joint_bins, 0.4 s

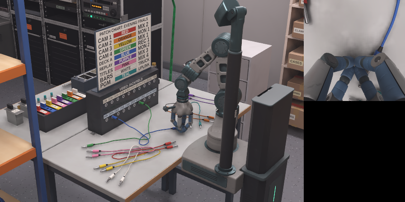R joints 65 -81 1 145 0 34 85, 351 -86 874, 0 0 -100, 36 -93 0, 4, tips 0 -12 158, 13 0 158, 0 11 159, -11 0 159. Torso joints 580. Base. Camera -863 1605 2016, 58 -69 -43, -77 -64 0

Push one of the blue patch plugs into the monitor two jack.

143 95 126 134 129 124 159 0 128 131 127 124 128 126 128 123 126 133 128 125 128 128 128 128
